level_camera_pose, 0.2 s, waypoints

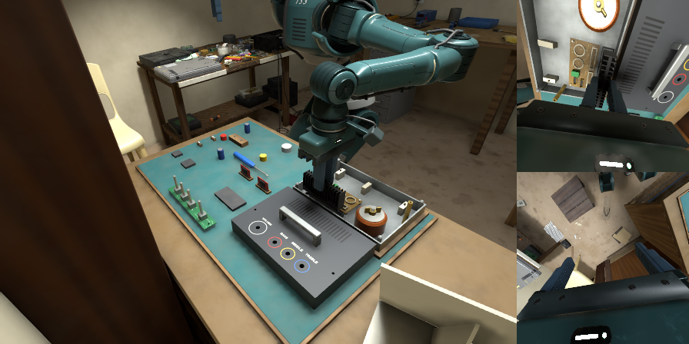R -167 170 1270, 0 100 0, 24 0 -97, 110. L 113 389 497, -1 100 0, -78 -1 -62, 19. Base. Camera 477, -4 58 81, 100 6 0
R458543568500600500524500403110 L528597374499600500422499438019 B500500500

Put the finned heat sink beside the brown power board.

L528601374499600500421499438009
